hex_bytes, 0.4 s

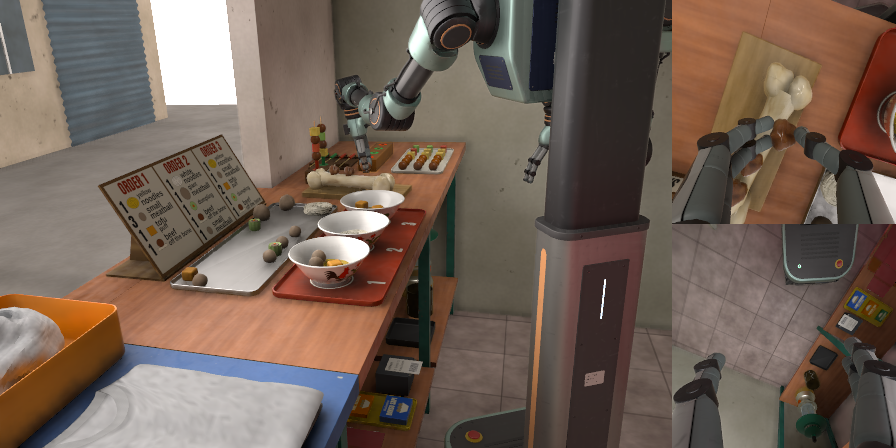R 609 463 1651, 0 100 0, -98 0 -22, 126, tips 0 -75 146, 12 74 147, -12 74 147. L 69 426 1758, 17 99 -1, -5 0 -100, 21, tips 0 19 145, 12 -19 146, -12 -19 146. Base. Camera 1380, -2 33 94, 100 5 0

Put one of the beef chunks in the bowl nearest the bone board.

8047FF7FE8008008000008008008008008008008008008008D4BF97D886F7DE57DF26800800800800800800800800800800800800
